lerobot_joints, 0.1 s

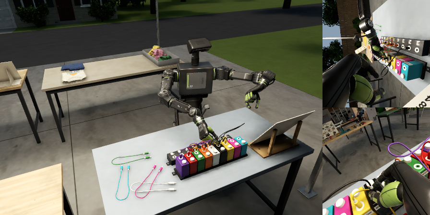R joints 82 14 -83 55 50 -32 102, 756 3 131, 35 74 -57, 91 -42 0, 0, tips 16 37 124, 16 59 125, 6 45 63, -10 43 56, -22 42 51. L joints 94 49 -68 72 113 -66 -90, 631 243 276, 71 -9 -70, 13 99 0, 13, tips 15 -27 124, 15 -67 125, 6 -44 74, -10 -40 66, -22 -39 60. Torso joints 359. Base. Camera 1755 -349 935, -87 3 -49, 5 100 -4
{"right_j1.pos": 82.3, "right_j2.pos": 14.3, "right_j3.pos": -83.2, "right_j4.pos": 54.5, "right_j5.pos": 50.4, "right_j6.pos": -31.7, "right_j7.pos": 102.2, "right_grip.pos": 0, "right_thumb_x.pos": 16.3, "right_thumb_y.pos": 37.2, "right_thumb_z.pos": 123.9, "right_index_x.pos": 15.8, "right_index_y.pos": 58.8, "right_index_z.pos": 124.7, "right_middle_x.pos": 6.2, "right_middle_y.pos": 44.8, "right_middle_z.pos": 62.8, "right_ring_x.pos": -10.3, "right_ring_y.pos": 42.8, "right_ring_z.pos": 56.3, "right_little_x.pos": -22.1, "right_little_y.pos": 41.5, "right_little_z.pos": 51.0, "left_j1.pos": 94.4, "left_j2.pos": 48.8, "left_j3.pos": -67.7, "left_j4.pos": 71.9, "left_j5.pos": 112.9, "left_j6.pos": -66.3, "left_j7.pos": -90.4, "left_grip.pos": 14, "left_thumb_x.pos": 14.9, "left_thumb_y.pos": -27.2, "left_thumb_z.pos": 124.4, "left_index_x.pos": 15.3, "left_index_y.pos": -66.6, "left_index_z.pos": 125.3, "left_middle_x.pos": 6.4, "left_middle_y.pos": -43.9, "left_middle_z.pos": 73.7, "left_ring_x.pos": -9.7, "left_ring_y.pos": -40.0, "left_ring_z.pos": 66.0, "left_little_x.pos": -21.6, "left_little_y.pos": -39.0, "left_little_z.pos": 59.6, "t1.pos": 359.5, "forward.pos": 0.0, "left.pos": 0.0, "turn_left.pos": 0.0}

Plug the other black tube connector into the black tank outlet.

{"right_j1.pos": 82.0, "right_j2.pos": 14.0, "right_j3.pos": -83.3, "right_j4.pos": 54.0, "right_j5.pos": 50.5, "right_j6.pos": -31.6, "right_j7.pos": 102.0, "right_grip.pos": 0, "right_thumb_x.pos": 15.3, "right_thumb_y.pos": 52.0, "right_thumb_z.pos": 119.1, "right_index_x.pos": 17.7, "right_index_y.pos": 45.8, "right_index_z.pos": 120.0, "right_middle_x.pos": 6.2, "right_middle_y.pos": 44.8, "right_middle_z.pos": 62.6, "right_ring_x.pos": -10.4, "right_ring_y.pos": 42.9, "right_ring_z.pos": 56.1, "right_little_x.pos": -21.8, "right_little_y.pos": 41.5, "right_little_z.pos": 50.8, "left_j1.pos": 94.4, "left_j2.pos": 48.7, "left_j3.pos": -67.7, "left_j4.pos": 71.7, "left_j5.pos": 112.9, "left_j6.pos": -66.3, "left_j7.pos": -90.5, "left_grip.pos": 14, "left_thumb_x.pos": 15.0, "left_thumb_y.pos": -27.2, "left_thumb_z.pos": 124.4, "left_index_x.pos": 14.9, "left_index_y.pos": -67.0, "left_index_z.pos": 125.0, "left_middle_x.pos": 6.3, "left_middle_y.pos": -44.3, "left_middle_z.pos": 73.4, "left_ring_x.pos": -9.7, "left_ring_y.pos": -40.0, "left_ring_z.pos": 66.1, "left_little_x.pos": -21.2, "left_little_y.pos": -39.1, "left_little_z.pos": 59.0, "t1.pos": 359.4, "forward.pos": 0.0, "left.pos": -0.1, "turn_left.pos": 0.0}
